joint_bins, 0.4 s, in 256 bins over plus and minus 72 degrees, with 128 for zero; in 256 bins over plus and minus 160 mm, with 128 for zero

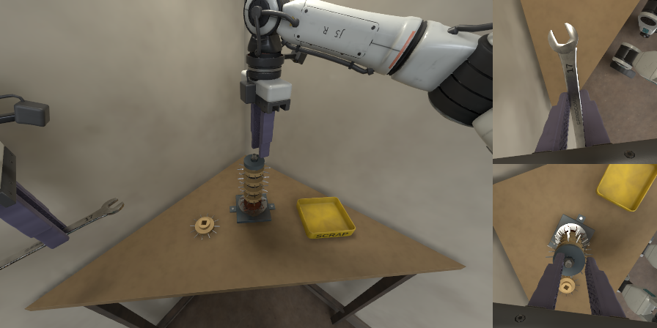R joints 109 19 -91 72 -74 101 129, 520 -97 253, 0 0 -100, -97 -26 0, 32. L joints 138 65 -120 121 114 -93 -2, 359 290 220, 0 -1 -100, -80 -60 0, 17. Torso joints 327. Base. Camera 155 -11 507, 76 -11 -64, -14 -99 0

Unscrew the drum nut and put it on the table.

126 126 125 127 128 123 162 64 128 128 128 128 128 128 128 0 128 128 128 128
